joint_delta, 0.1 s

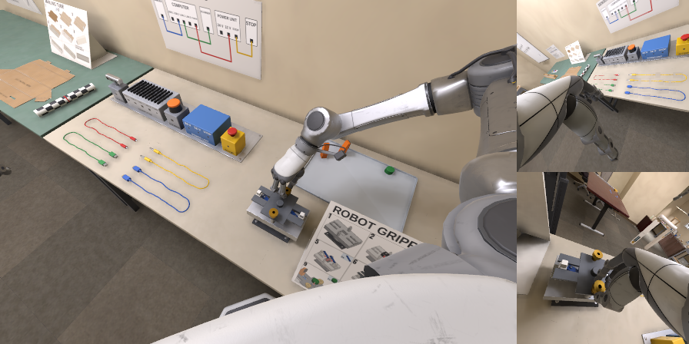R joints 65 70 -101 103 -51 40 86, 447 -217 135, 0 0 -100, -30 95 0, 14, tips 16 35 133, 29 68 136, 6 62 133, -11 47 60. L joints 1 80 8 144 62 -81 53, 474 399 372, 0 0 -100, -100 0 0, 104, tips 9 10 133, 25 -112 135, 6 -113 135, -11 -113 131. Torso joints 844. Base. Camera 126 -21 732, 56 -18 -81, -30 -95 0

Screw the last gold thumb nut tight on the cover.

R490517498521497454536486t504537483i493477491m499491496r500500500 L498500502502500499500500 B500500500
